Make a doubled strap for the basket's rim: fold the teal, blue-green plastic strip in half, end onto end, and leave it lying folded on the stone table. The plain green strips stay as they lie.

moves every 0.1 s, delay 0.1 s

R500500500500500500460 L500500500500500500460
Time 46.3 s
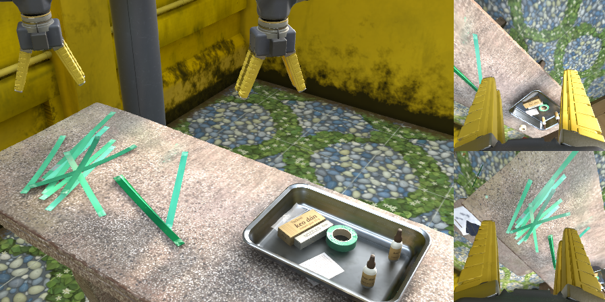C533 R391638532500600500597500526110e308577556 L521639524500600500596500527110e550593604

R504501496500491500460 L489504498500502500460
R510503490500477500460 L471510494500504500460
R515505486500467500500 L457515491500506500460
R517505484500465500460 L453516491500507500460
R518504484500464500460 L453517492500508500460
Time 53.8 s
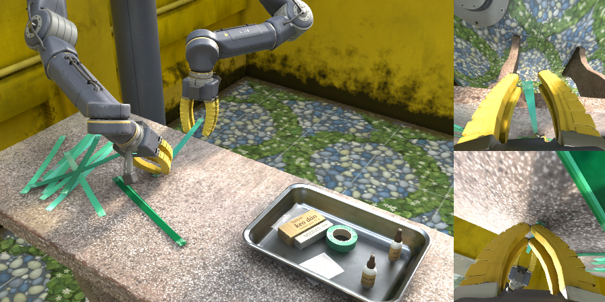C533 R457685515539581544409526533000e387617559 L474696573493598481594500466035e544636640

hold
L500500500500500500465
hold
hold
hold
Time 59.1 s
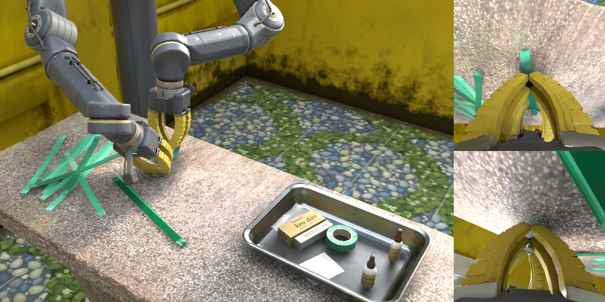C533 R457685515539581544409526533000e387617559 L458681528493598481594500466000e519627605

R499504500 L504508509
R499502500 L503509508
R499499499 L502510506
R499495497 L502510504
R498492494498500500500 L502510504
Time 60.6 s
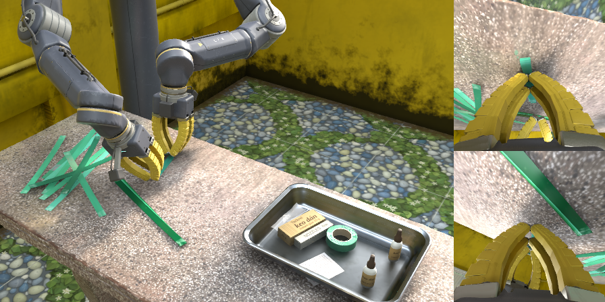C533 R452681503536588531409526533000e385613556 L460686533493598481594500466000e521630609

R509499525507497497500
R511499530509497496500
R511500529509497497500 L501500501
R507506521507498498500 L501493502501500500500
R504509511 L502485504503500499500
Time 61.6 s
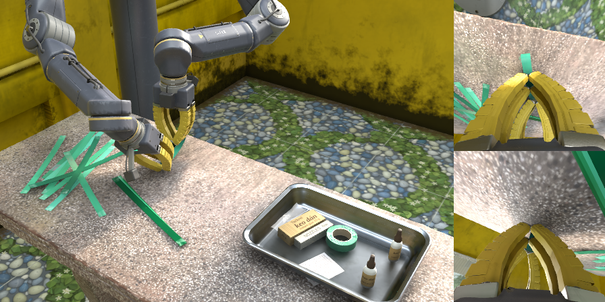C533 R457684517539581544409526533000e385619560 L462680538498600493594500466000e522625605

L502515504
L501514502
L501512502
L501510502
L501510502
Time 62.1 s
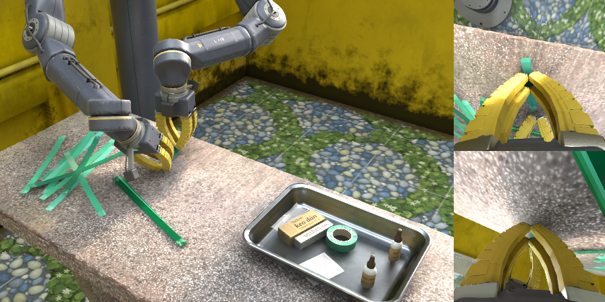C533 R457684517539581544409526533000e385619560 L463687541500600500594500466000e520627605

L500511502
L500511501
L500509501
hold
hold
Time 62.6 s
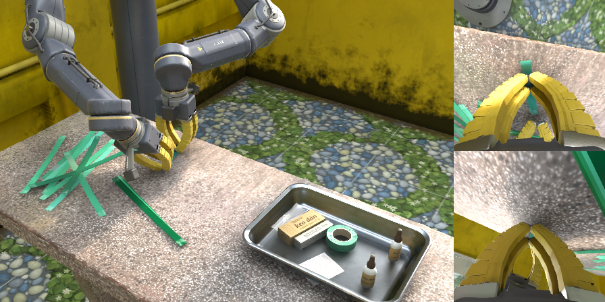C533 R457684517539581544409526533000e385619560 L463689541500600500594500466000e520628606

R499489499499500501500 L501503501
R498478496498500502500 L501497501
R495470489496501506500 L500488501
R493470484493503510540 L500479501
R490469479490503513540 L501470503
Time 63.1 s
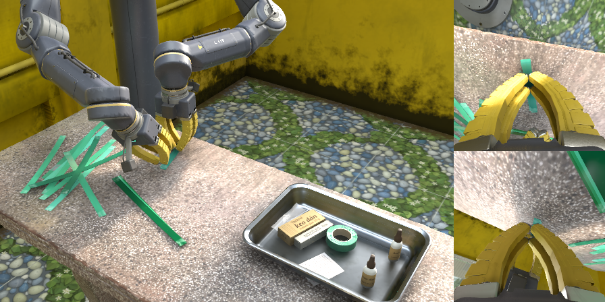C533 R456675514535585540408522532000e381616557 L463685542500600500594500466000e522625605

R488471478489502514540 L503463507500500500540
R488471477489502514540 L505457512500500500540e520478495
R488472477490502514540 L507453516500500500540e523474495
R488473479490501513540 L506453517501500500540e523471494
R491476482491500511540 L506458515501500500540
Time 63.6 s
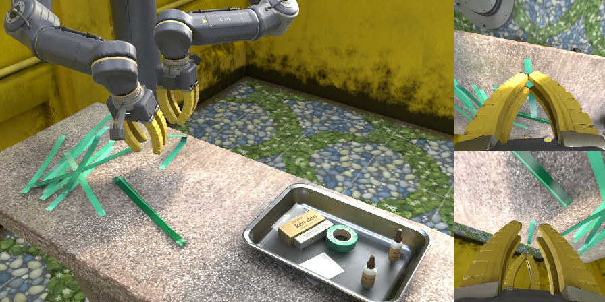C533 R450660503514597521406507534045e380604550 L465665547500600499594499466005e532614602

R493484487494500508540 L504471511501500500540
R496491493497500505540 L502484506501500500540
R499497497498500502531 L501494502501500500540
L500497500501500500540
L500500500501500500540
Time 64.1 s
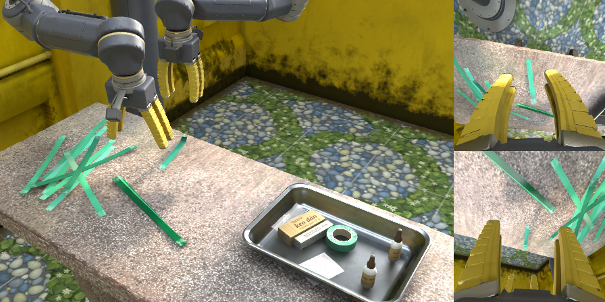C533 R448654498505599513406500533106e382600549 L466654551500600500594500466065e536607601

L500500500500500500531
hold
hold
R505508508504500494460 L500508499500500500460
R510516516507499487460 L500515499500500500460
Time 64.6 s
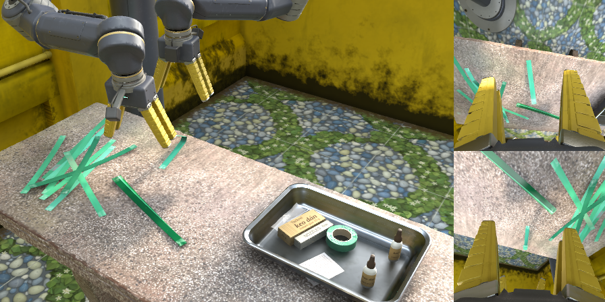C533 R448654498505599513406501533110e381601549 L466654551500600500594500466110e536607601

R512521520508498484460 L499519500500500500460
R512519519508498483500 L499518499e495516507
R513520520509498484460 L499518500500500500460e494517507
R511523520509497485460 L499518499500500500460
R511527521510497488460 L499518499500500500460
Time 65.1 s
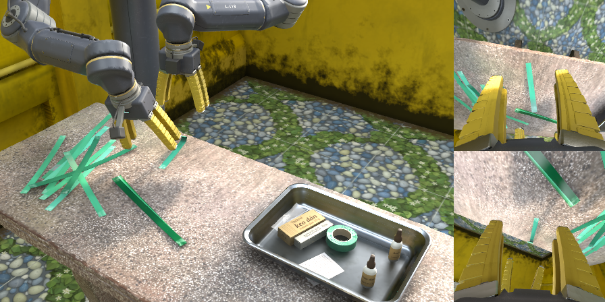C533 R453663507528592526407519532086e377611553 L466663551500600500594500467083e534614603

R508531521510497492460 L500519499500499500460
R508531520509497496460 L500519499500499500460
R507528519508498497460 L499518499499500500460
R506522517505499498460 L499518499499500500460
R504517515502499500460 L500517500499500500470
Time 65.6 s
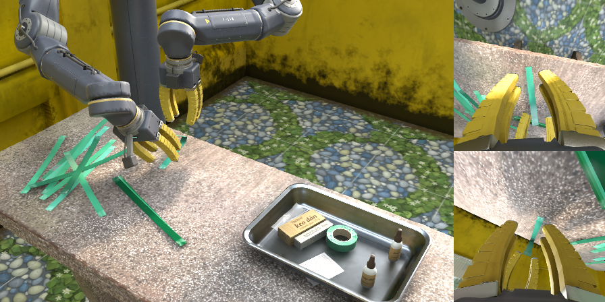C533 R458678517538582543409526531040e381619559 L466672550500600500594500467030e531620606

R504512511 L500511500
R504511509500500500500 L500504500500500500500
R502510506
R500509503
R500506501
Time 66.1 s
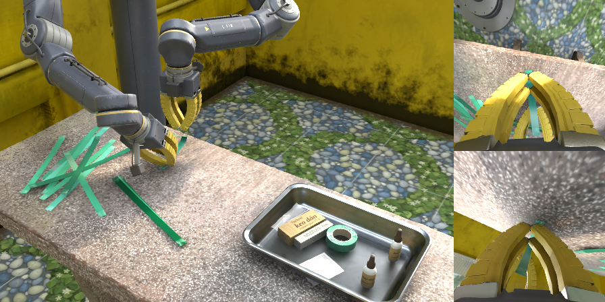C533 R459685523539581544409526531000e382624562 L466677550500600500594500467000e530623608

hold
hold
hold
L500507500
L500515499e495511506
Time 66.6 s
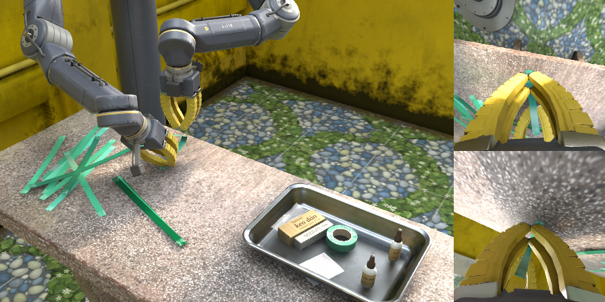C533 R459685523538581544409526531000e382624562 L466677550500600500594500467000e530623608

L499518498e493513507
L499516498e493511505
L499513497
L500512498
L500511498
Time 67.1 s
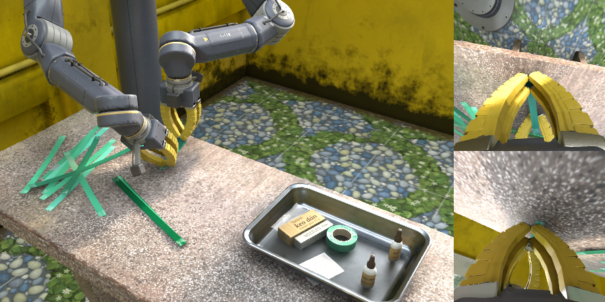C533 R459685523538581544409526532000e382624562 L465684549500600500594500467000e527627610

L500510500
L501510502
L501511502
R500502500 L501513501
R500499500 L501514500
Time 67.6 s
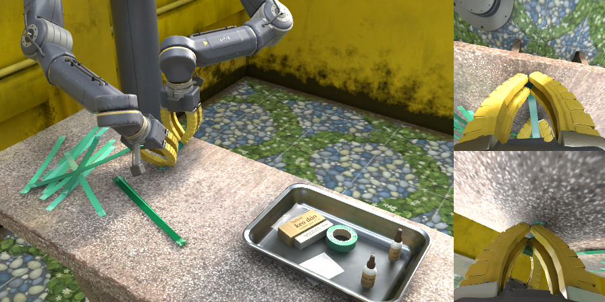C533 R459685523538581544409526531000e382624562 L465688549500600500594500467000e526629611

R499495498500500500500 L500512500
R498493495498501501500
R495492485495501502500
R492495477493502502500
R491496473492503503500
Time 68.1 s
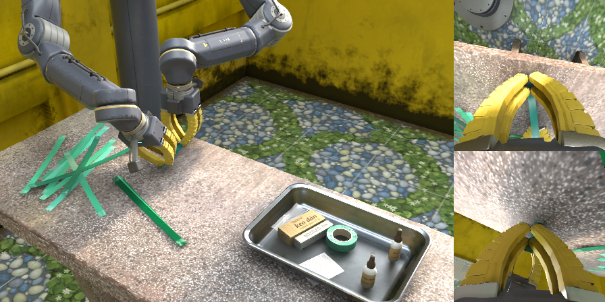C533 R458682519537584540409526531000e381623561 L465688549500600500594500467000e525629611

R491498475492503503500
R495499484494501502500
hold
hold
hold
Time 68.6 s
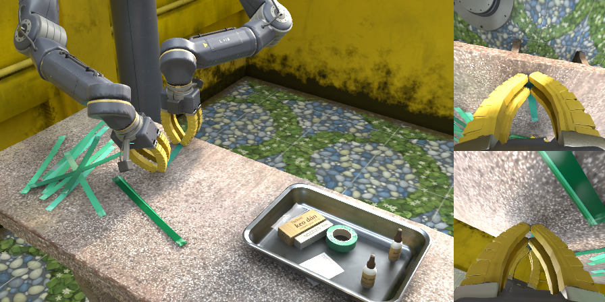C533 R455681511536588531409526531000e380620559 L465688549500600500594500467000e525630611

R500492500e495496496 L501504501
R500482499500501501500 L501498501
R498474497498501504500 L500490501
R496473497497501507540 L500481502
R495472495495502510540 L502470504
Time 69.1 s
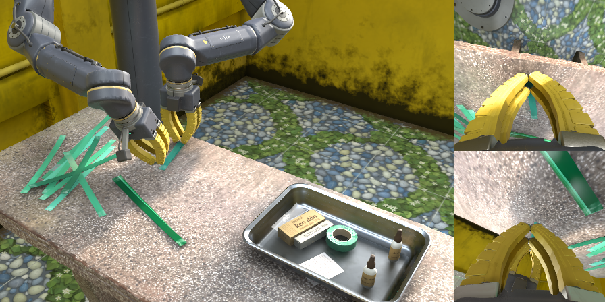C533 R455674511533590528408523532000e377618557 L465685549500600500594500467000e526628610

R494472494494502512540 L503462507500500500540
R494473494494501513540 L505456512500500500540e519476493
R494473494494501513540 L505453516501500500540e521472493
R494474494495501512540 L507454517501500500540e522469492
R495477495495500511540 L506458516501500500540e520468492
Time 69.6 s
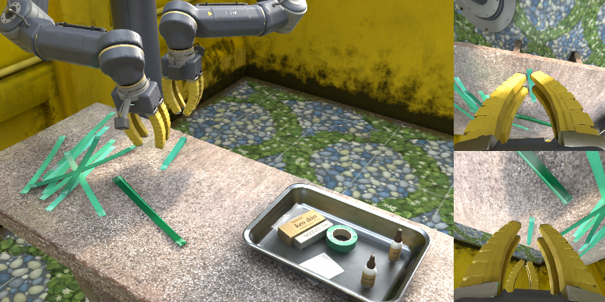C533 R452660508514598517406508533041e376609552 L467665555500600499594500467013e534618607

R496485496497500508540 L504471511501500500540
R499491498498500504540 L502483506501500500540
R499497499499500502535 L501494502501500500540
R500499500 L500498501501500500540
L500500501501500500537
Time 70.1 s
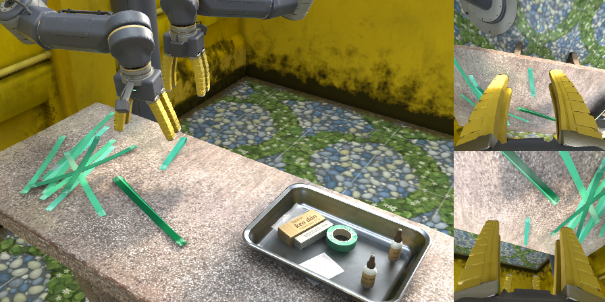C533 R451654506504599513405500532110e378602549 L469654559500600500595500467087e541608605

hold
L500500500
hold
hold
hold
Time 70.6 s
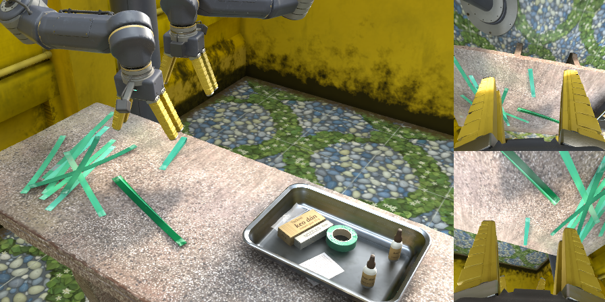C533 R451654506504599513405500532110e378602549 L469654559500600500594500467110e541607605

hold
hold
hold
hold
hold
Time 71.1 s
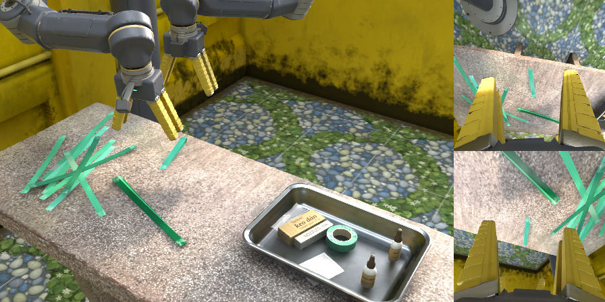C533 R451654506504599513405500532110e378602549 L469654559500600500595500467110e541607605

done
